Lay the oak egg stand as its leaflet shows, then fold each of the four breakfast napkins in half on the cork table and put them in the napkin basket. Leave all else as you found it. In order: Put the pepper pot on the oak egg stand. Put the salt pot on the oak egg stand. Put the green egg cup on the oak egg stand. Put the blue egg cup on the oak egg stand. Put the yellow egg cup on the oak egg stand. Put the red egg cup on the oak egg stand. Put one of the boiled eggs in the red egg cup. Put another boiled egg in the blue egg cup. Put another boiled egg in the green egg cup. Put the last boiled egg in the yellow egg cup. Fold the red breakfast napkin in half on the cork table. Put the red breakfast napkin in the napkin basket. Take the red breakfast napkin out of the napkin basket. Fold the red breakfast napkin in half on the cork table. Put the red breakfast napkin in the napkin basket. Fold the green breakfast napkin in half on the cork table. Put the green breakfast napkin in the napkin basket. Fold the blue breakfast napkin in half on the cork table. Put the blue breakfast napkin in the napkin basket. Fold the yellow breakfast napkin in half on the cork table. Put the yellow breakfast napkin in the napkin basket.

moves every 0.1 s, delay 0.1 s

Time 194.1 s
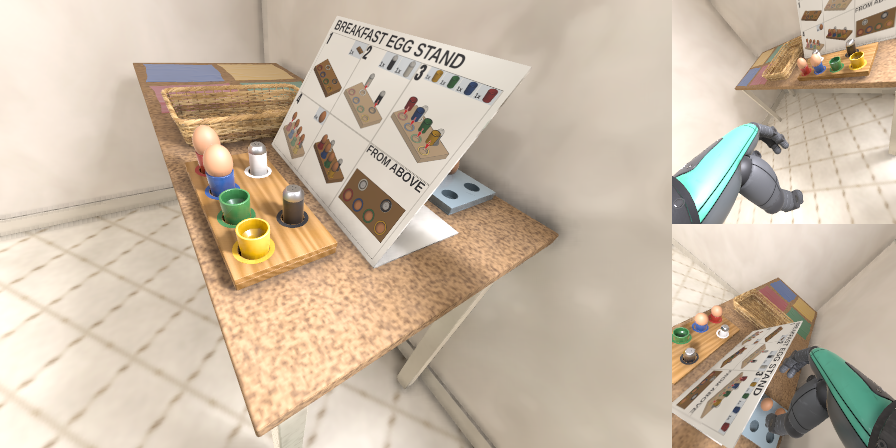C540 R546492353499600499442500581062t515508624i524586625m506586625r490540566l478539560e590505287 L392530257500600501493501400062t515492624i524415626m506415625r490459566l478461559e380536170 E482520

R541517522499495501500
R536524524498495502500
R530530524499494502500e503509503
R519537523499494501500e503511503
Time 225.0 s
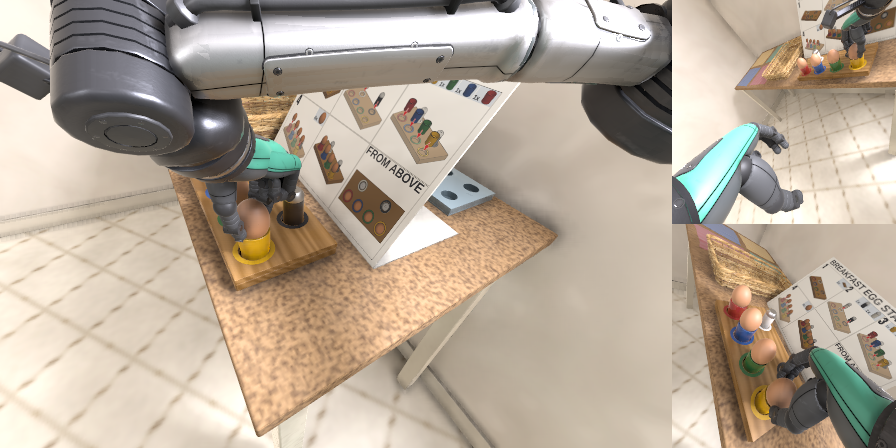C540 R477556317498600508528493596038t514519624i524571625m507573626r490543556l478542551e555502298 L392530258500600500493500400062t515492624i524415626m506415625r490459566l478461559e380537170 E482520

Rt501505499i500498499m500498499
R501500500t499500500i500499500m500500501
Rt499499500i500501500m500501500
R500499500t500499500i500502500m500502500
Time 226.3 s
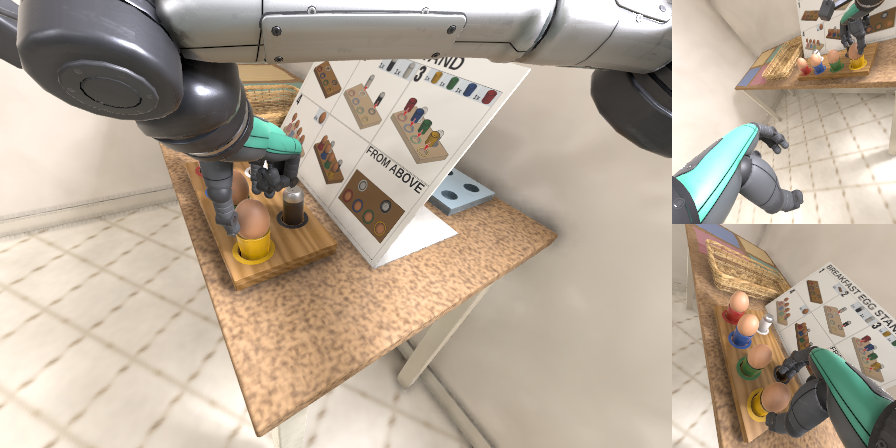C540 R477550317497600508528493596058t515510624i524583625m507583626r490541563l479539557e556500297 L392530257500600500493500400062t515492624i524415626m506415625r490459566l478461559e380537170 E482520

R507463499499498500500r500500502
R509470500498493499500r500500502
R511478500498487499500
R513481500498484499500
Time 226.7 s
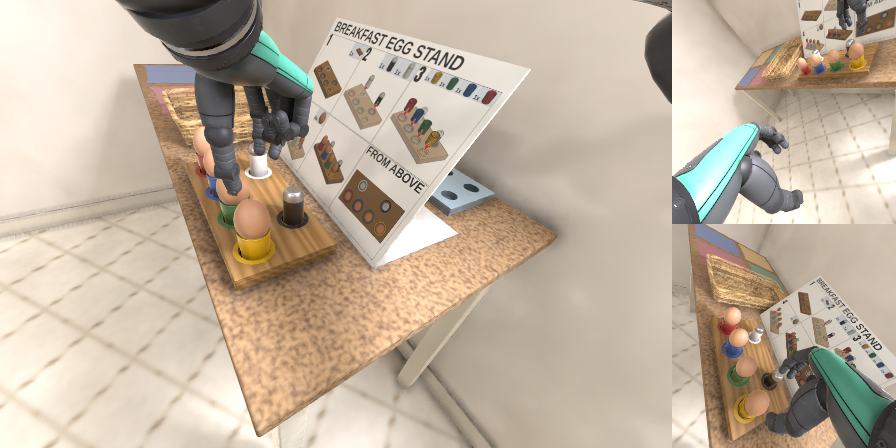C540 R479536317498600507524494597058t515510624i524583625m506583625r490540565l478539559e560496294 L392530257500600500493501400062t515492624i524415626m506415625r490459566l478461559e380537170 E482520

R516482499498484499500
R516482499498484499500e526501494
R516482499498485498500
R515483500498487498500
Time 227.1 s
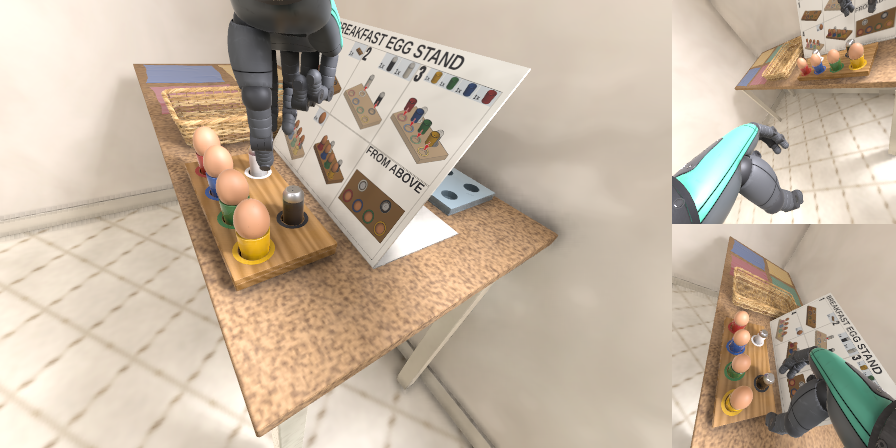C540 R486528316498600504500496600058t515510624i524583625m506583625r490540566l478539559e571497292 L392530257500600500493500400062t515492624i524415626m506415625r490459566l478461559e380537170 E482520

R512486500498488499500
R509490500498491499500
R507493499498494499500
R504496499499497500500
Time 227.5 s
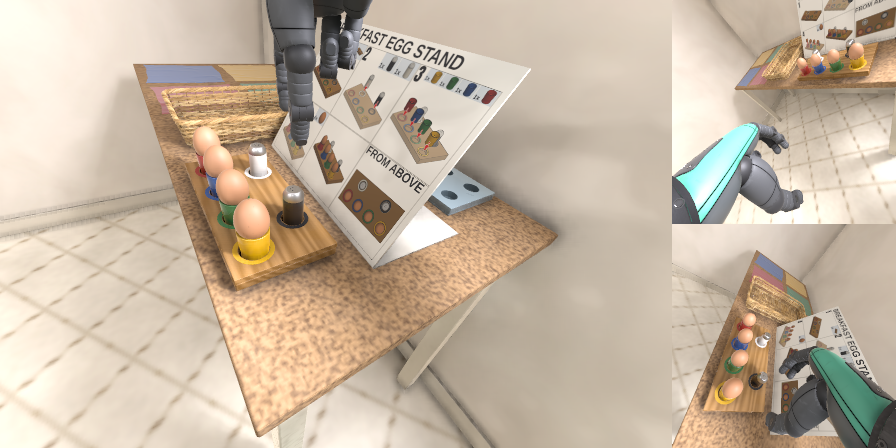C540 R491522316500600501482499598058t515510624i524583625m506583625r490540566l478539559e578498291 L392530257500600500493500400062t515492624i524415626m506415625r490459566l478461559e380537170 E482520

hold
hold
hold
B501505499
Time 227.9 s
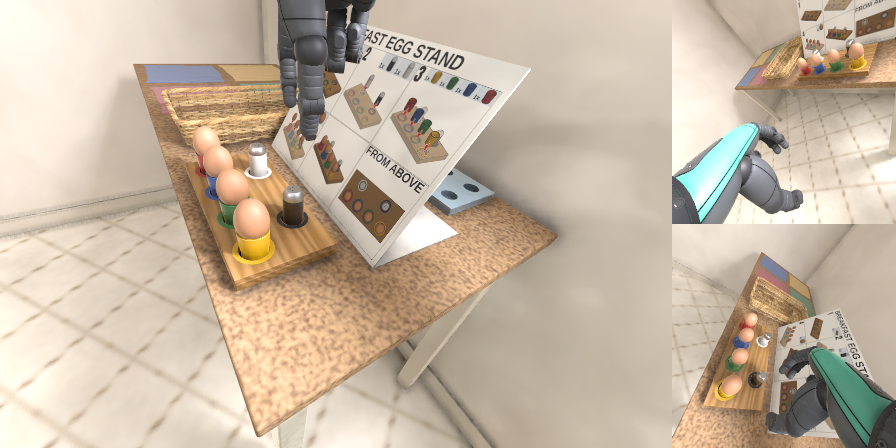C540 R492521316500600500479500598058t515510624i524583625m506583625r490540566l478539559e579499290 L392530257500600500493500400062t515492624i524415626m506415625r490459566l478461559e380537170 E482520

B504513497
B507523495
B509532494
B512541492
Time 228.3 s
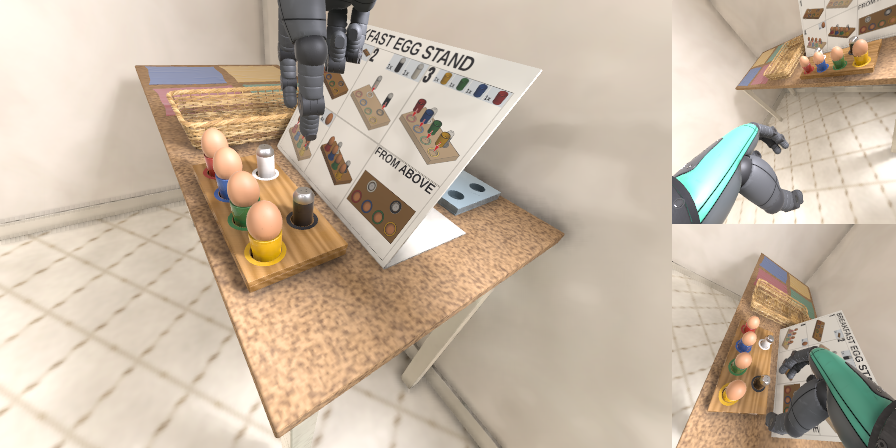C540 R492521316500600500480500598058t515510624i524583625m506583625r490540566l478539559e580499290 L392530258500600500493500400062t515492624i524415626m506415625r490459566l478461559e381536170 E482520

B514548490
B516554489
B517558488
B518562487
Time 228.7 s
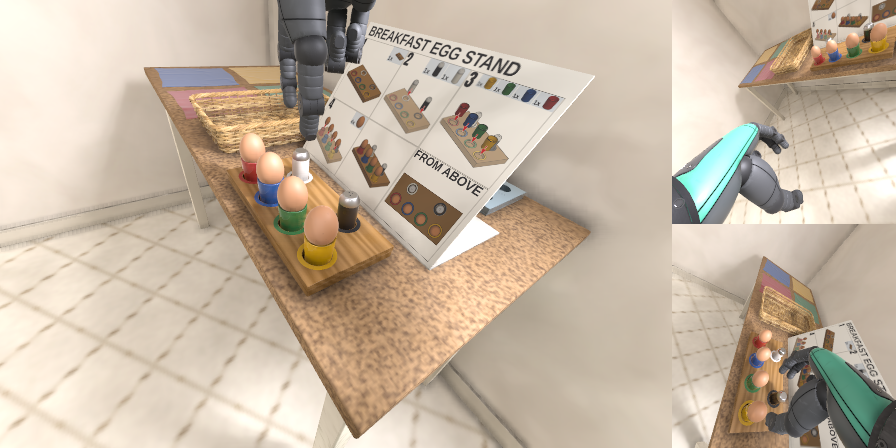C540 R492521316500600500480500598058t515510624i524583625m506583625r490540566l478539559e582499291 L392530257500600500493500400062t515492624i524415626m506415625r490459566l478461559e383537170 E482520

B519565487
B520566486
B520566486
R500500501 B519564487
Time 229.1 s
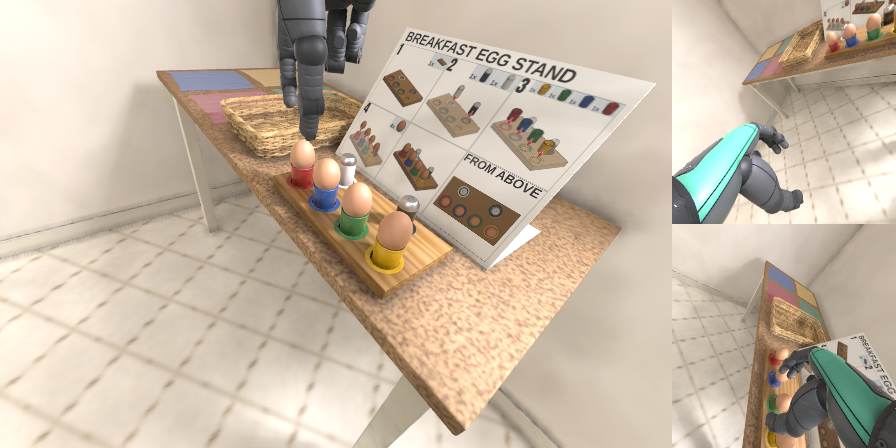C540 R492521316500600500480500598058t515510624i524583625m506583625r490540566l478539559e582499291 L392530257500600500493501400062t515492624i524415626m506415625r490459566l478461559e384537169 E482520

B517560488
B516555489
B514549490
B512541492
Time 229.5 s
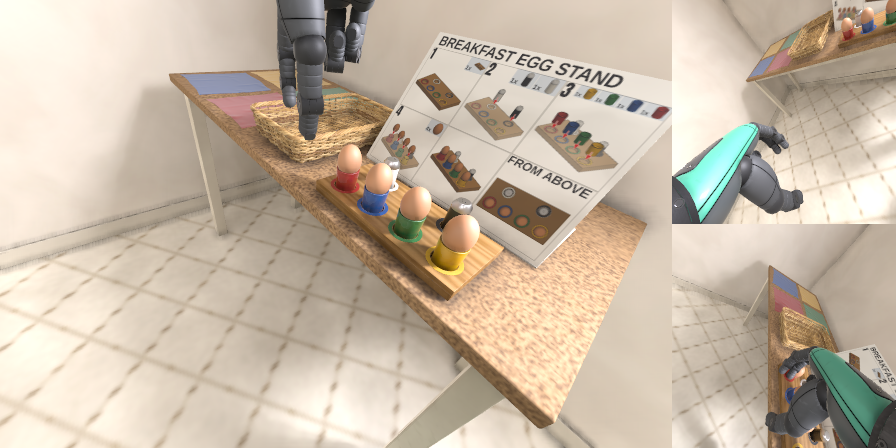C540 R492521316500600500480500598058t515510624i524583625m506583625r490540566l478539559e582499291 L392530257500600501493501400062t515492624i524415626m506415625r490459566l478461559e383537170 E482520

B510533493
B507525495
B504515497
B502506499
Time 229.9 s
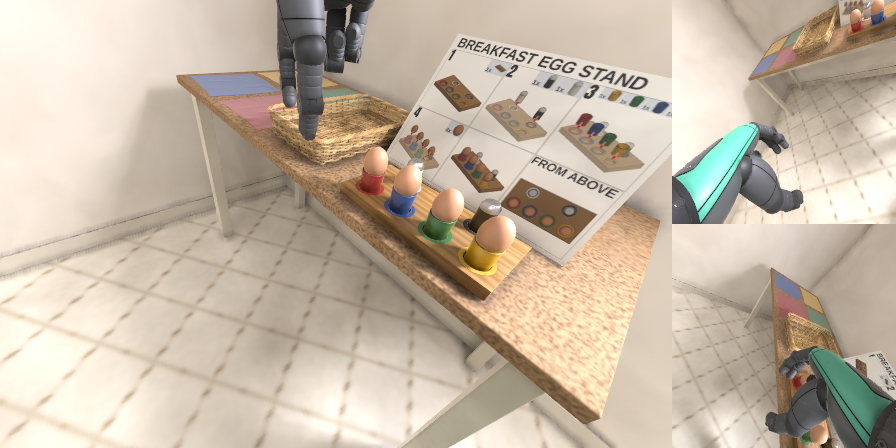C540 R492521316500600500480500598058t515510624i524583625m506583625r490540566l478539559e580498290 L392530257501600500493500400062t515492624i524415626m506415625r490459566l478461559e381536170 E482520

B503503498
B506506495
B510510491
B514514488
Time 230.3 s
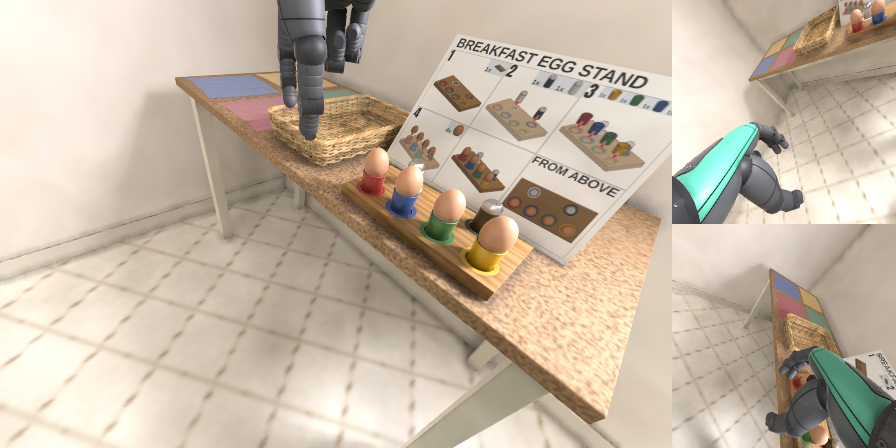C540 R492521316500600500480500598058t515510624i524583625m506583625r490540566l478539559e579499290 L392530258500600501493501400062t515492624i524415626m506415625r490459566l478461559e380537169 E482520

B518518485
B521522482
B525525479
B528528476
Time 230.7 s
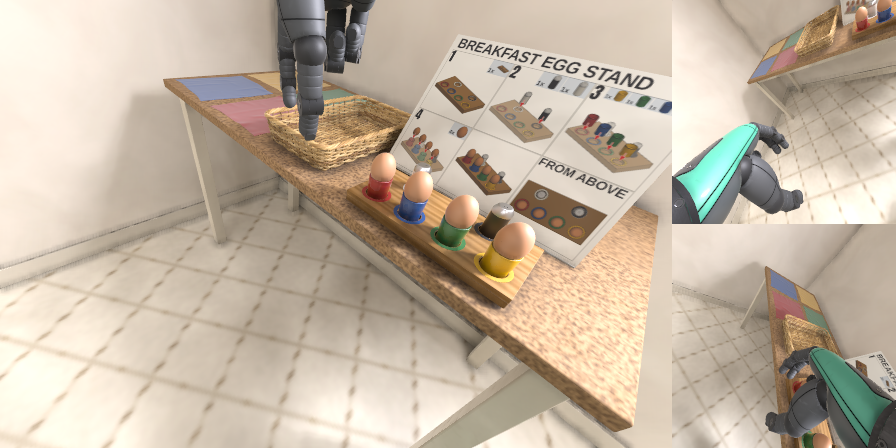C540 R492521316500600500480500598058t515510624i524583625m506583625r490540566l478539559e579499290 L392530257500600501493501400062t515492624i524415626m506415625r490459566l478461559e380537170 E482520

B531532474
B534535472
B537536469
B539538467
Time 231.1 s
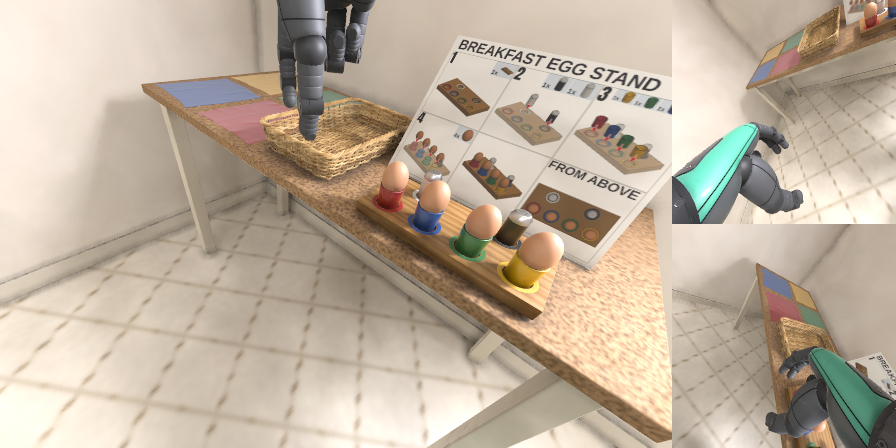C540 R492521316500600500480500598058t515510624i524583625m506583625r490540566l478539559e580499290 L392530257500600501493501400062t515492624i524415626m506415625r490459566l478461559e383537168 E482520

R501500501 B540540467
B541541466
B542541465
B543542464
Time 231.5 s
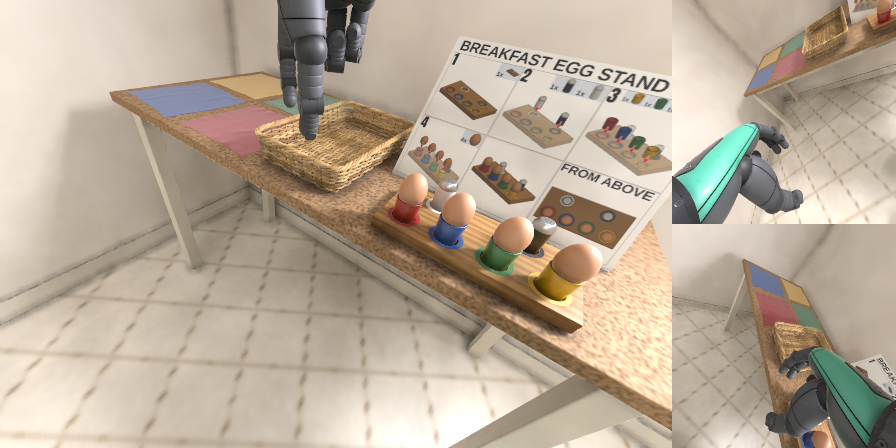C540 R492521316500600500480500598058t515510624i524583625m506583625r490540566l478539559e581499290 L392530257500600501493501400062t515492624i524415626m506415625r490459566l478461559e383537167 E482520

B543542465
B542542465
B541540466
B540539467
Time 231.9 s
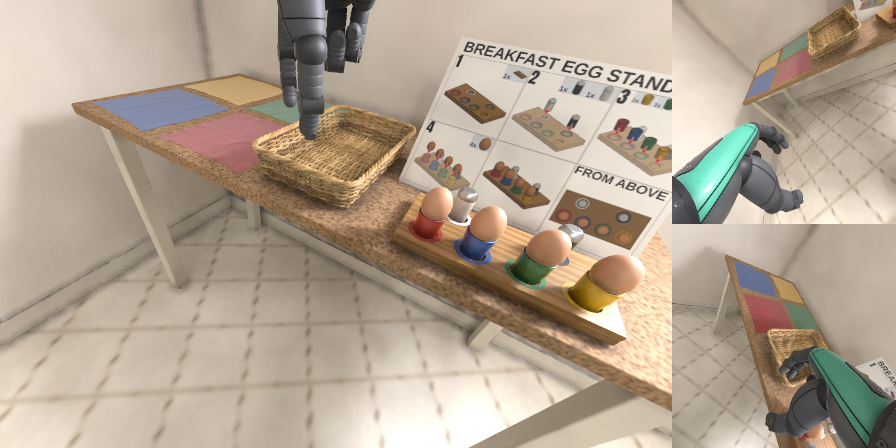C540 R492521316500600500480500598058t515510624i524583625m506583625r490540566l478539559e581498290 L392530257500600500493500400062t515492624i524415626m506415625r490459566l478461559e383536167 E482520

B538538469
B535536470
B533533472
B531530474
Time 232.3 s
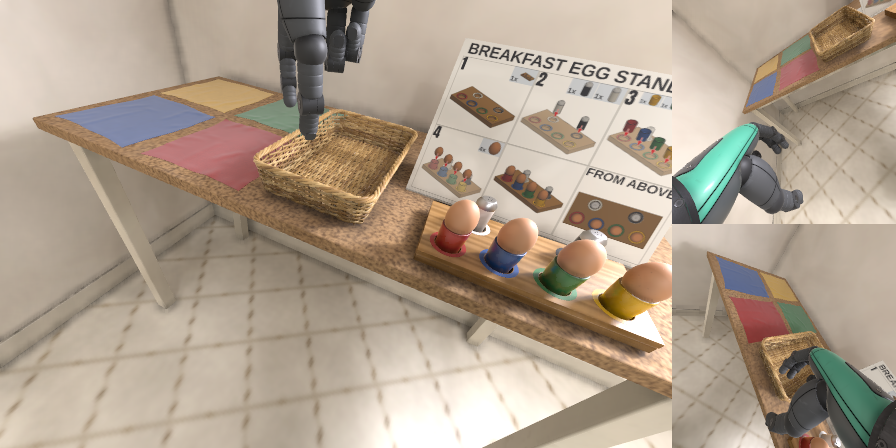C540 R492521316500600500480500598058t515510624i524583625m506583625r490540566l478539559e579498290 L392530257500600500493500400062t515492624i524415626m506415625r490459566l478461559e380536170 E482520

B528528477
B524525480
B520521483
B516517486
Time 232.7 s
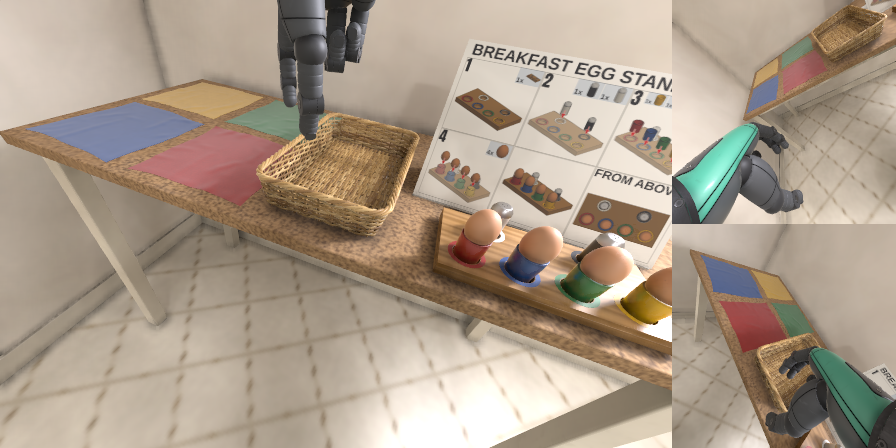C540 R492521316500600500480500598058t515510624i524583625m506583625r490540566l478539559e580498290 L392530257500600500493500400062t515492624i524415626m506415625r490459566l478461559e382536168 E482520

B513513489
B509509493
B505504496
B502503497
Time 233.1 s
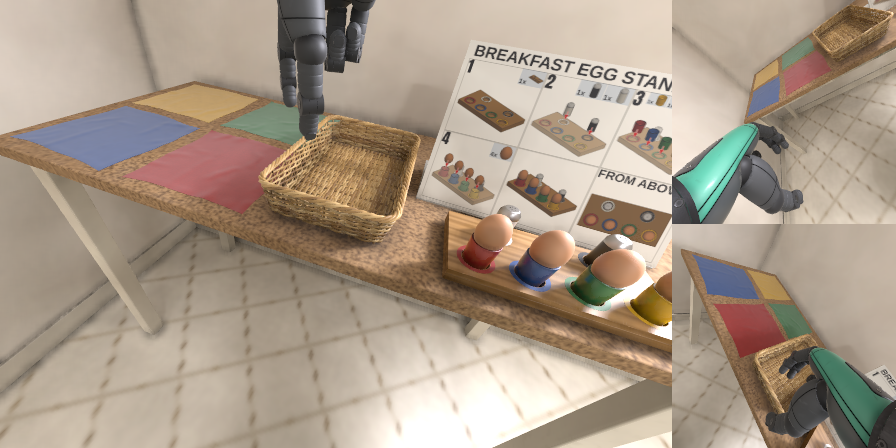C540 R492521316500600500480500598058t515510624i524583625m506583625r490540566l478539559e579498290 L392530257500600500493500400062t515492624i524415626m506415625r490459566l478461559e381536169 E482520

B502507495
B504515489
B507524482
B510532476
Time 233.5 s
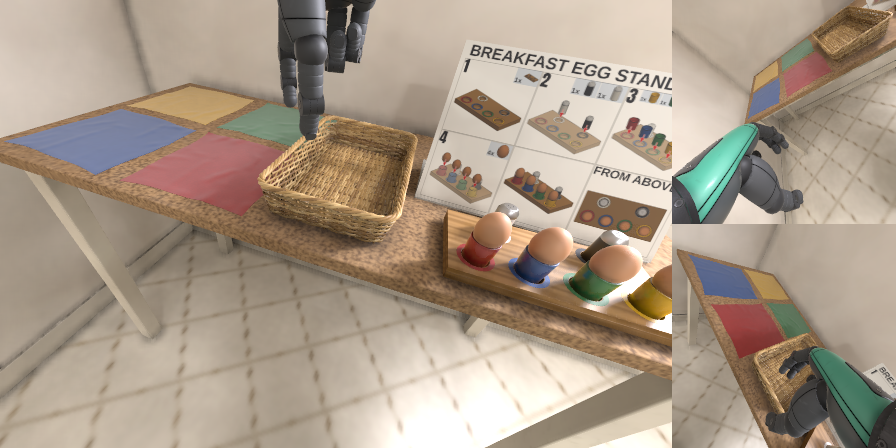C540 R492521316500600500480500598058t515510624i524583625m506583625r490540566l478539559e578499291 L392530258500600501493501400062t515492624i524415626m506415625r490459566l478461559e379537170 E482520

B512539471
B514545466
B516550461
B519556458
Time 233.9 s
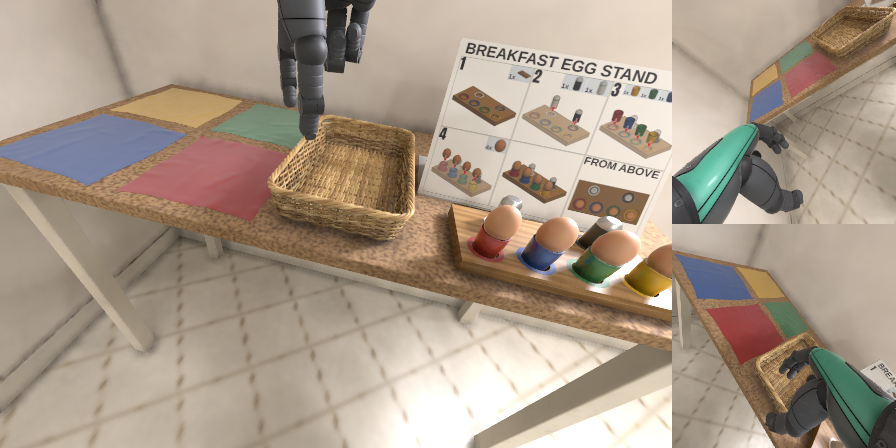C540 R492521316500600500480500598058t515510624i524583625m506583625r490540566l478539559e580499292 L392530257500600501493501400062t515492624i524415626m506415625r490459566l478461559e383537168 E482520

B520560455
B521563452
B522566450
B523567449
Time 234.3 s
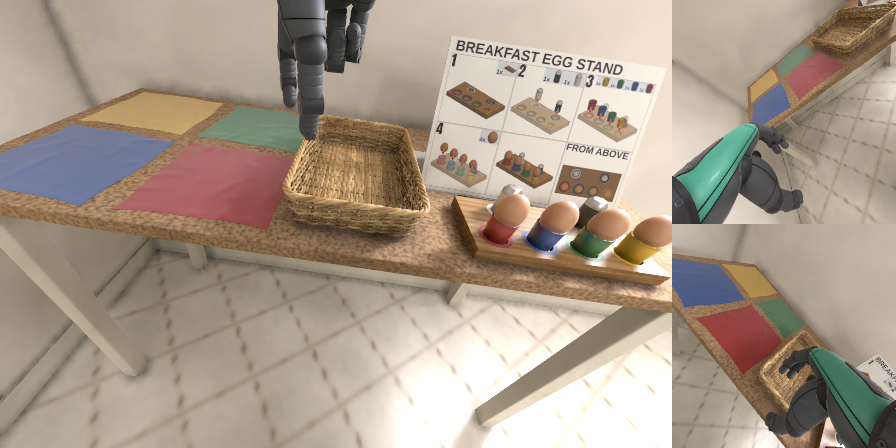C540 R492521316500600500480500598058t515510624i524583625m506583625r490540566l478539559e581499292 L392530257500600500493500400062t515492624i524415626m506415625r490459566l478461559e384537168 E482520

B523567449
B522566450
B522564451
B521561454
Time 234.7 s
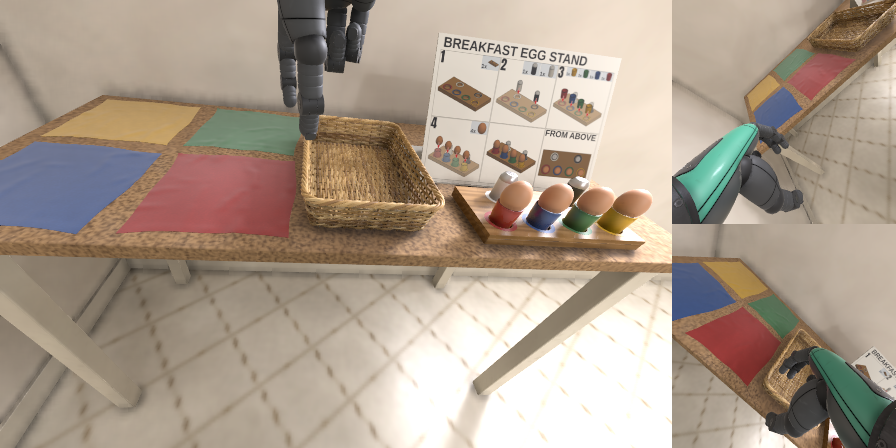C540 R492521316500600500480500598058t515510624i524583625m506583625r490540566l478539559e581499292 L392530257500600500493500400062t515492624i524415626m506415625r490459566l478461559e384536168 E482520

B519557457
B517552460
B515547464
B513541469
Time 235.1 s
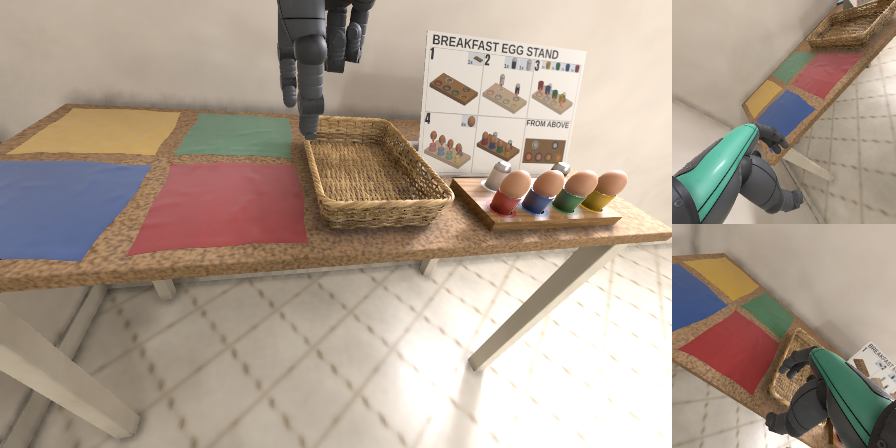C540 R492521316500600500480500598058t515510624i524583625m506583625r490540566l478539559e579498290 L392530257500600500493500400062t515492624i524415626m506415625r490459566l478461559e380536170 E482520

B510534475
B508526481
B505518487
B503509493
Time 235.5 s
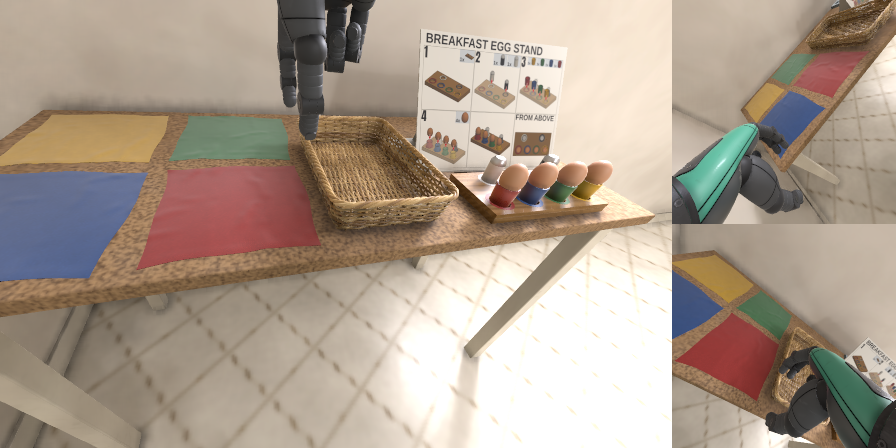C540 R492521316500600500480500598058t515510624i524583625m506583625r490540566l478539559e580499291 L392530257500600500493500400062t515492624i524415626m506415625r490459566l478461559e382537169 E482520

hold
hold
hold
hold
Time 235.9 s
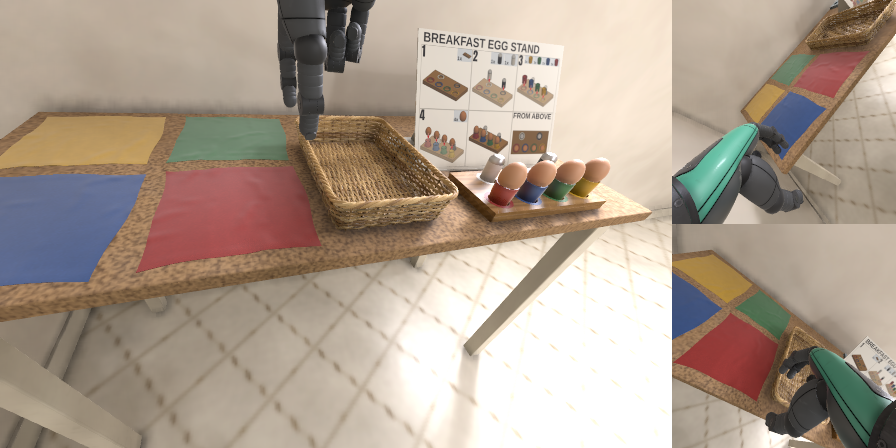C540 R492521316500600500480500598058t515510624i524583625m506583625r490540566l478539559e579498290 L392530257500600500493500400062t515492624i524415626m506415625r490459566l478461559e380537170 E482520

hold
hold
hold
R499502504500499500500t500506500i500494500m500495500 L503501507t500494500i500505500m500506500
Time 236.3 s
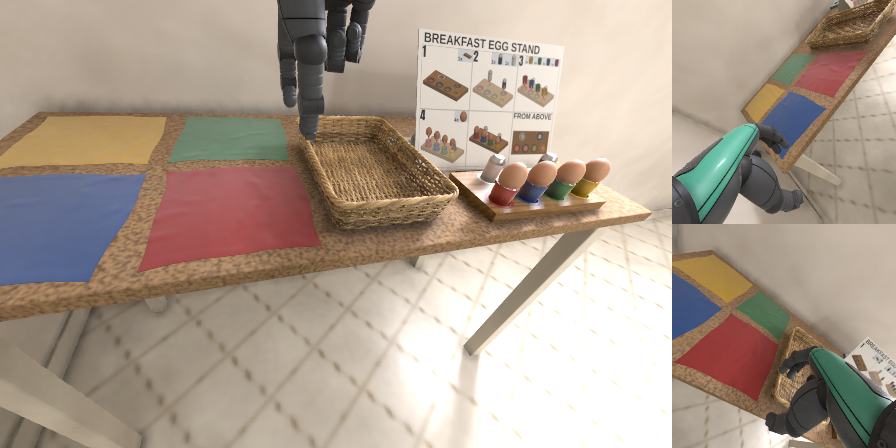C540 R492521316500600500480500598058t515510624i524583625m506583625r490540566l478539559e579498290 L392530257500600500493500400062t515492624i524415626m506415625r490459566l478461559e380536170 E482520

R497505509500498500500t500511500i500489500m500489500 L506503515t500489500i500511500m500511500
R496508514500497500500t500503500i499499500m500499500 L509505523t500488500i500512500m500512500
R495510518500496500500t501511499i499495500m500496500r500500499l501500499 L511506530t500498500i500501500m500501500
R494511522500494500500t500502500i500497500m500497500r500500501l501500500 L513507536500501500500t501489498i499505499m500505499r500500498l501499499
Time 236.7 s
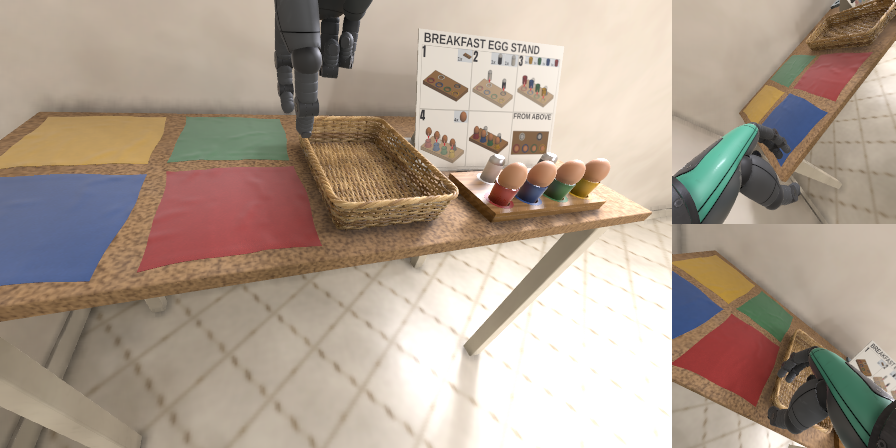C540 R491524321500600500476500597045t515517624i524577625m506578625r490540566l478539559e579500291 L395532265500600500493500400041t515482625i524425626m506426625r490459566l478461559e378535174 E482520

R493512524500494500500t500503500 L515509540t500498500i500503500m500503500r500501500l501500500
R493514525500494501500i501500500m500499500r500500501 L515509541t500497500i500505500
R492514525500494501500t500511498i499496499m500496499r500500498l500500499e497508505 L516509542t500494499i500504499m500503499r501500500
R493513524501494500500t500501500i500499500m500498500r501500500l500500501 L516509542t500499500i500501500m500500501r500499500
